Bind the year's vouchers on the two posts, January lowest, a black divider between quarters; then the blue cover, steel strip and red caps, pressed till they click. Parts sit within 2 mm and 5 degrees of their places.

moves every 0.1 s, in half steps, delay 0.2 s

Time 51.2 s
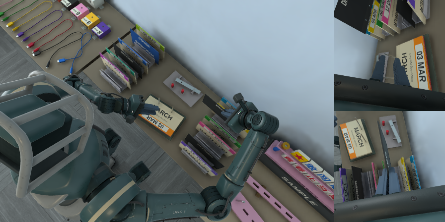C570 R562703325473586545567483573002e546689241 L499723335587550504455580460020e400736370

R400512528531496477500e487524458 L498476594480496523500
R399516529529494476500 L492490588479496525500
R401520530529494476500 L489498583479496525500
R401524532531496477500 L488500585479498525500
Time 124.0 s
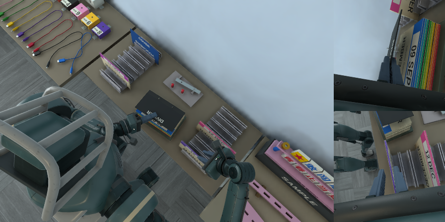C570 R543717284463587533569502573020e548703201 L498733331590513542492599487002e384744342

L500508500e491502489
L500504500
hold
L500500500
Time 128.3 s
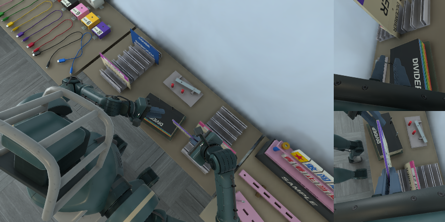C570 R531705301476584549566477572005e554700212 L505723331586552502454579459020e402731365

R445514575529498478500 L437492582473496529500
R447514577529496476500 L423494578476496528500
R447516575529496476500 L419494572476498528500
R447518575529496476500 L418492569475498530500
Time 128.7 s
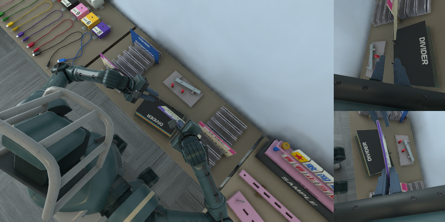C570 R519707317489575565558451565005e553709226 L495720349573568493441558445020e393719375

R448518573529496476500 L418492567475496530500
R454520563529498476500 L418492567476496528500
R460524550529498476500 L416492569476496528500
R472524527529496476500e473536485 L418492567476496528500
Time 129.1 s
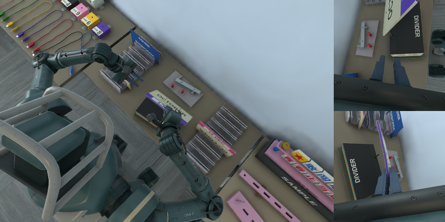C570 R507710333499560580545429554005e547719240 L477719365557580482432534435020e378707378

R485524506529496476500e481526456 L420494568478496527500
R492524491527498475500 L421494566485498520500
R494528487527498475500 L426494564489500513500
R495536484529496476500 L442496548495500509500
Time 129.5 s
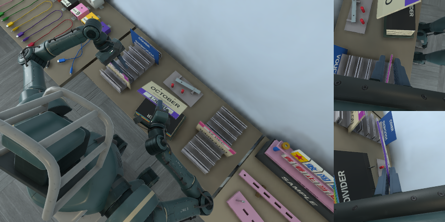C570 R500715340505540591530412537005e541727238 L459717380541585469430508429020e370699379

R496542482529496478500 L463496530499500504500
R494542479523498480500 L480498515
R492538478518498485500e446526433
R494524479e454518449
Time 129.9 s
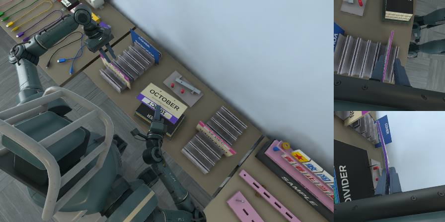C570 R499723336508519598514403518005e534733222 L447716390536586464430499428020e364694377

R496510480503500497500e469508466
hold
hold
R500498500
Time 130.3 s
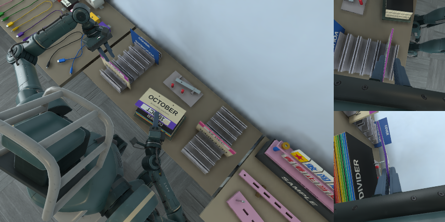C570 R497728331508510599507401510005e525737211 L446716391536586464430500428020e364694377

hold
R500500500
R500506500
R500514500501500498500
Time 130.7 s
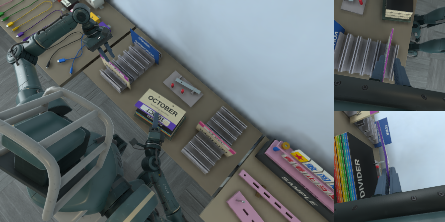C570 R497728331508510599507401510005e525737210 L446716391536586464430500428020e364694377

R500520500
R500522500e475510485
R500524500e470512483
R501524498e471510486
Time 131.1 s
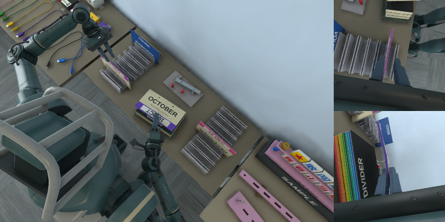C570 R497731331508510599506401510005e523737209 L446716391536586464430500428020e364694377

R499522497e475510487
R500516500e478508490
R500510500e485504495
hold
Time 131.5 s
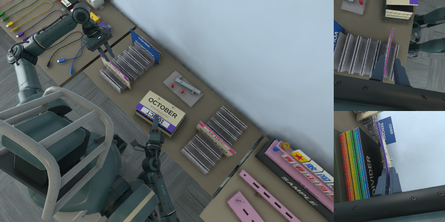C570 R497736331508510599506401509005e517740206 L446716391536586464430500428020e364694377

L500500500
hold
R500500500500500500515 L500500500
R500504500 L500510500
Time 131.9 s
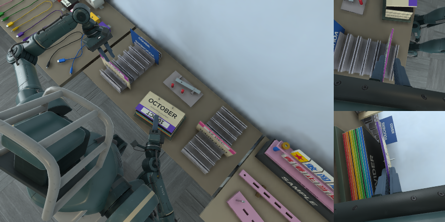C570 R497737331508510599506401510005e515740205 L446716391536586464430500428020e364694377

R500508500 L500524500
R500506500 L500544500
L500562500
L500570500
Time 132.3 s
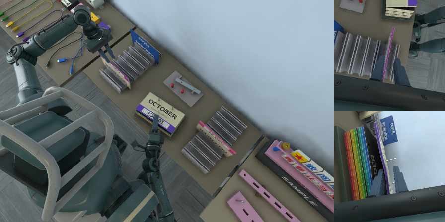C570 R497738331508510599506401510020e515740205 L446719391536586464430500428020e363694377

L500568500
L500550500
L500532500
L500516500
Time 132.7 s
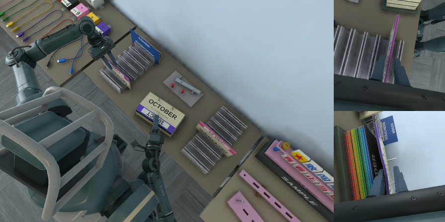C570 R497738331508510599506401510020e515740205 L446734391536586464430499428020e361697375

hold
hold
L499498502502498501480
hold
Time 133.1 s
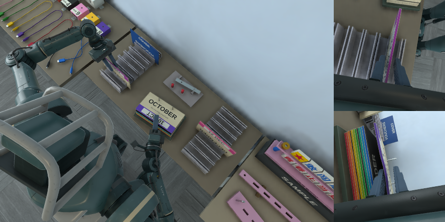C570 R497738331508510599506401510020e515740205 L446737391536586464430500428020e361698374

L500500500500500500500
hold
hold
hold
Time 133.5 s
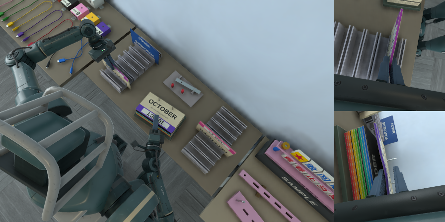C570 R497738331508510599506401510020e515740205 L446736391536587465431500428005e361697374

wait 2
R493500489500498500500
R483500475500494500500 L500498500
R474500464500492500500 L500482500
R471500461502490501500e477488454 L500460500
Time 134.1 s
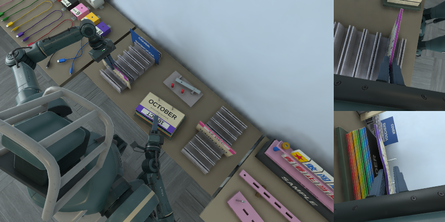C570 R496738329507510599506401510020e514740204 L446736391536587465431500428005e361697374

R476498471e477492467 L500428500
R484494486500496500500e492496487 L500404500
R491482501497498501500e514500509 L502392501
R498470512494500504500e533502528 L509396499
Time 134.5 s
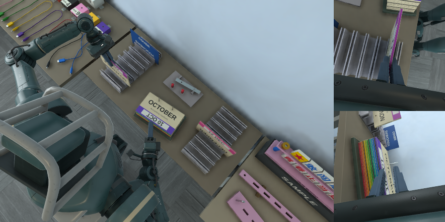C570 R490738322502509600506401509020e511738196 L446725391536587465431500428005e361696375

R505466523488504511500e552502553 L523420489503500497500
R512464534480504516500e562502578 L541444474507500492500
R520464547474504521500e564502599 L558474454515498486500
R528466554470504521500e561494613 L573494440523496480500
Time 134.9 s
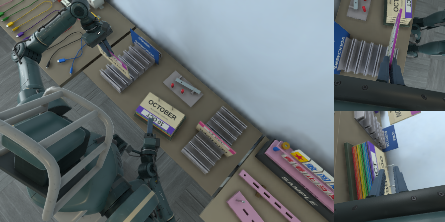C570 R491732326502516599512402516020e517738202 L449706390537587467431502428005e368693379

R539472547469504523500e560480603 L579504434527496475500
R554482535469504523500 L582506431528496473500
R576490517469504523500 L582508431530496474500
R595494500469504523500 L582508431530496474500
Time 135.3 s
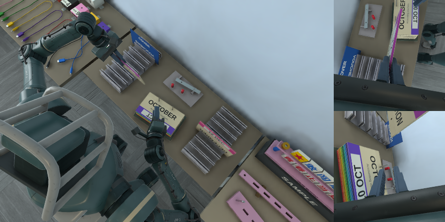C570 R498725336500538593527411536020e530736224 L465704377550585483434525429005e372696381

R602494479471504524500 L582512431530498474500
R600492466471506524500 L582512431530498474500
R596490454468506525500 L580514432530496474500
R592490446468504525500e537432460 L580516432530496474500
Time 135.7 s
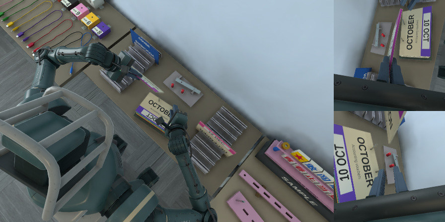C570 R518724335495558582543427554020e544724227 L482707362566575503443552436005e384703382

R587490443471504524500 L576516431530496474500e601564464
R587490443471504524500 L570516431532496475500e597584438
R587490443469504523500 L557518437532496475500e570592422
R589490443469506523500 L539520446530496474500e534586418
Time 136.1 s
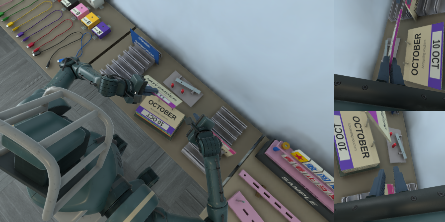C570 R539722324487573567556450566020e551710218 L499710347578559520457574449005e405715378

R584490446471506524500 L515522463530496474500e489576427
R576490450469504523500 L494524475532496475500e453560440
R553492463470504521500e516472527 L482532484532496475500e425548445
R531492477472504520500 L477540486530496474500e412538449
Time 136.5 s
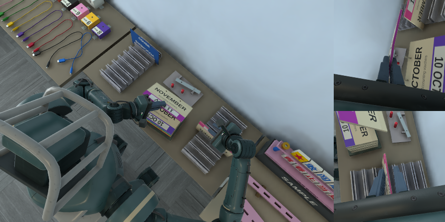C570 R558720312474583549565477572020e555702216 L506715336586538533473590466005e413733362

R516492484480504515500 L475546485527496477500e408532446
R506494489487502508500 L475544485523496482500e420520454
R500496494492500504500 L475532487516498489500e442508472
L478516490508500494500e463500490
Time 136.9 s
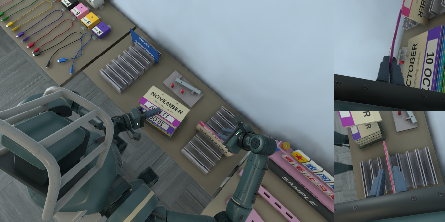C570 R564718307464587535569499573020e557698222 L501724332590515541490598485005e396742350

L487506496e482500498
Le496500501
L499500502
hold
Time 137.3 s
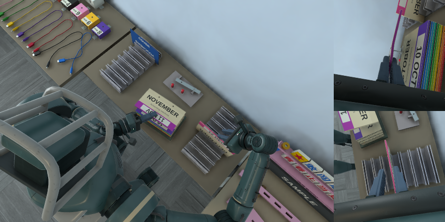C570 R564717306463587533568501573020e558697223 L498727330590509542494599491005e387743346

hold
L500506500
L499512502e487504487
L499520502e482506479
L500524500e482506479
